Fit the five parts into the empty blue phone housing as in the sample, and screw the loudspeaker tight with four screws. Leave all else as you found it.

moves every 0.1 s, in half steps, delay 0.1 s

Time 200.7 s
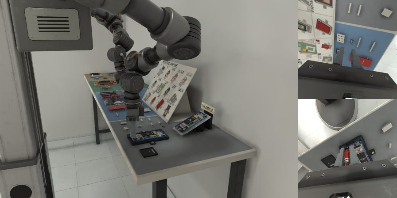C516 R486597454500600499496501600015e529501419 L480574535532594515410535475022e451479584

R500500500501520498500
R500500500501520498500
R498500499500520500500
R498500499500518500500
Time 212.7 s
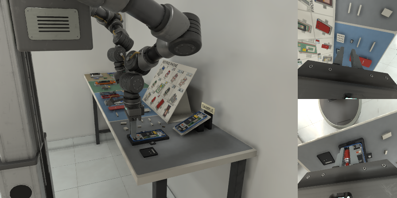C516 R486597453500600500476500597015e529498421 L480574535532594515410535475022e451479584

R500500500500514500500
R499500502500516500500
R500500500500516500500
R498500499500514500500
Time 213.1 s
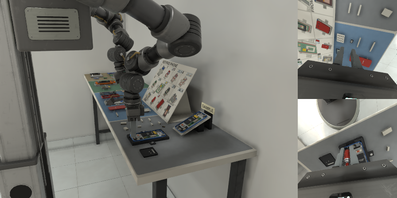C516 R486597454500600500486500599015e529499420 L480574535532594515410535475022e451479584

R499500497500514500500
R500500500500516500500
R500500500500516500500
R500500500500514500500
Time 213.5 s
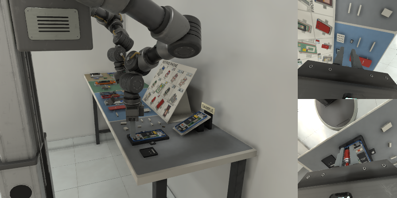C516 R486597454500600500497500600015e529500420 L480574535532594515410535475022e451479584

R500500500500514500500
R500500500500514500500
R500500500500510500500
hold
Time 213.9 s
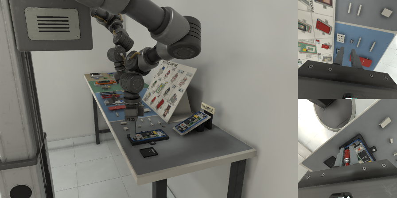C516 R486597454500600500506500600015e529501419 L480574535532594515410535475022e451479584

hold
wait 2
R500500500500504500500
R501500498500508500500
R501500498500514500500
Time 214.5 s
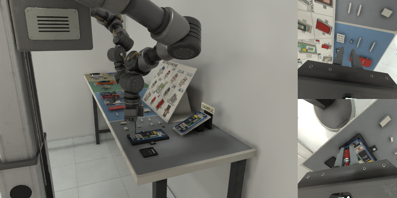C516 R486597454500600500509500600015e529501419 L480574535532594515410535475022e451479584

R500500500500524500500
R498500499500560500500
R500500500500598500500
R500500500501622498500
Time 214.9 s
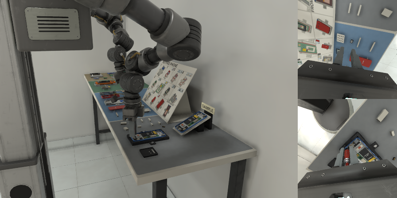C516 R486597453500600500537500593015e529504417 L480574535532594515410535475022e451479584

R500502500501626498500e496516491
R500502500501626498500e502498501
R501502498500626500500e502498501
R500502500500626500500e502498501
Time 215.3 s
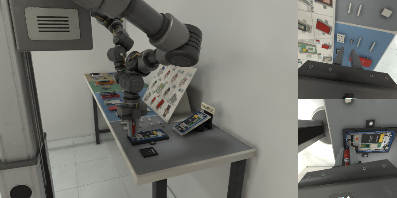C516 R486597454500600500594500534015e529505416 L480574535532594515410535474022e451479584

R500502500502626501500e499504497
R500502500502626501500e500498500
R500502500500628500500e499504497
R500502500500626500500e499500502
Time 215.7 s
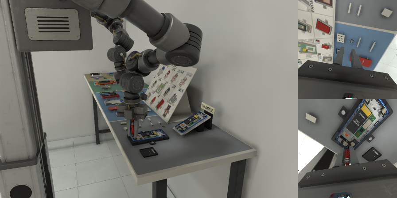C516 R487597454500600500587500451015e529506416 L480574535532594515410535475022e451479584

R498502499500626500500e498506499
R498502499500628500500e500500500
R498502499500628500500e499504497
R500502500502628501500e500498500
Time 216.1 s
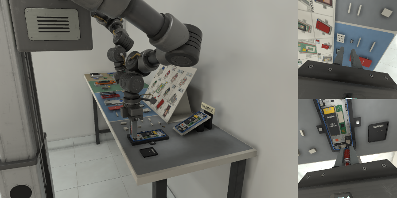C516 R487597454500600500520500402015e528506416 L480574535532594515410535475022e451479584

R500502500502628501500e499502497
R500502500500628500500e501496503
R500502500500628500500e498504499
R498502499500626500500e501498503
